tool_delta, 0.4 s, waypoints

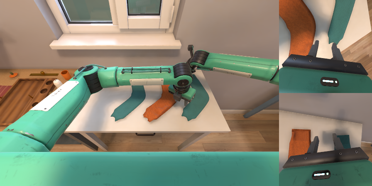R 292 509 573, 1 81 58, 94 -20 26, 45. L 221 504 320, 29 96 3, 73 -20 -66, 42. Base. Head 0 53. Camera 1377, 0 80 60, 100 0 0

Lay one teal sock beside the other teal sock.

R474565505509502512499 L539558525515503500500 B500500500
